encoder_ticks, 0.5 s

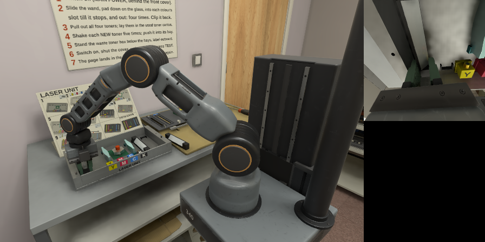R joints 52 43 86 3 48 33, 391 -414 40, 6 0 -100, -100 -4 -6, 21. Torso joints 496. Base. Camera 428 312 495, -50 -77 -40, -83 55 -4
2643,2539,3030,2087,2600,2425,21,496,0,0,2048

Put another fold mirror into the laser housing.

2643,2539,3030,2087,2599,2424,36,496,0,0,2048
